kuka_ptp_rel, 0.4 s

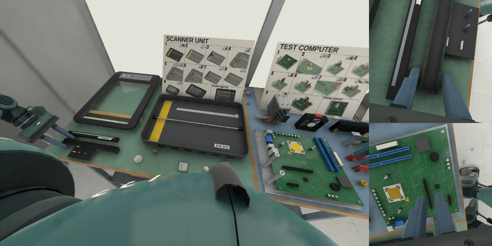R joints 103 83 -96 119 -85 96 -58, 358 -378 182, 0 0 -100, -100 -6 0, 13. L joints -26 68 26 71 101 -95 -114, 282 561 18, 3 -53 -85, -100 -6 0, 34. Torso joints 371. Base. Head 14 50. Camera 104 19 495, 62 15 -77, 24 -97 0

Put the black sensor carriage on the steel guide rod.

L: PTP_REL {A1 0.05, A2 0.00, A3 -0.09, A4 -0.06, A5 0.02, A6 0.01, A7 -0.04}
L: GRIP(1.9)
